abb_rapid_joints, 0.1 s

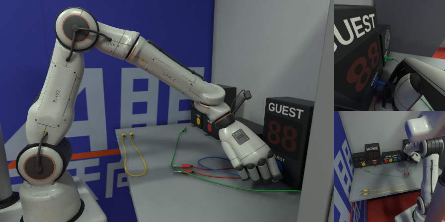R joints 23 12 110 -61 46 124, 605 -339 25, 53 -7 -85, -37 -91 -16, 10, tips 24 45 154, 25 89 157, 9 62 105, -14 57 94, -30 56 84. Torso joints 359. Base. Camera -2 -652 363, 58 79 -22, 80 -59 0
MoveAbsJ [23.3,12.5,110.2,-60.7,46.0,123.5], vmax, fine, tool0;
g_MoveTo 9.6;
Set_thumb [23.8,44.5,154.4];
Set_index [24.7,89.3,156.5];
Set_middle [8.7,61.5,104.8];
Set_ring [-14.0,57.0,93.8];
Set_little [-30.2,55.7,84.5];
Set_torso [358.6];
Set_base [0.0,0.0,0.0];

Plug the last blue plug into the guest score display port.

MoveAbsJ [23.2,13.2,109.1,-60.6,46.4,123.2], vmax, fine, tool0;
g_MoveTo 5.2;
Set_thumb [24.8,47.6,153.4];
Set_index [25.7,85.3,155.6];
Set_middle [8.7,61.5,103.8];
Set_ring [-14.0,57.0,92.8];
Set_little [-30.5,55.9,83.8];
